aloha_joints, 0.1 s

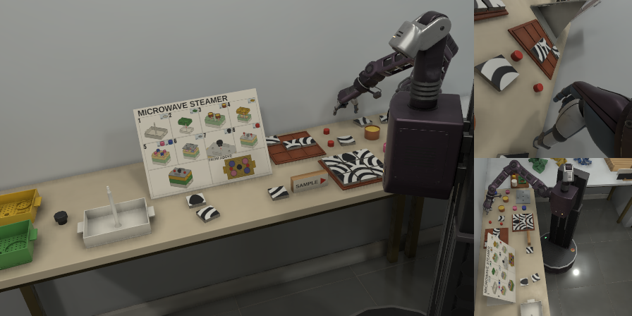R joints 46 114 -81 93 143 -25 -81, 300 -584 75, 10 -30 -95, 93 36 -2, 48, tips 13 -2 105, 12 80 105, 5 37 62, -8 34 56, -18 33 50. Torso joints 619. Base. Camera 99 1070 853, 33 -80 -50, -94 -33 -8
[0.798, 1.983, -1.410, 1.616, 2.502, -0.432, -1.408, 0.60, 0.013, -0.002, 0.105, 0.012, 0.080, 0.105, 0.005, 0.037, 0.062, -0.008, 0.034, 0.056, -0.018, 0.033, 0.050, 0.619, 0.000, 0.000, 0.000]

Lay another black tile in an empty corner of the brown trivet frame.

[1.102, 2.062, -1.658, 1.538, 2.465, -0.526, -1.514, 0.60, 0.013, -0.002, 0.105, 0.012, 0.081, 0.105, 0.005, 0.037, 0.062, -0.008, 0.034, 0.056, -0.018, 0.033, 0.049, 0.620, 0.000, 0.000, 0.000]
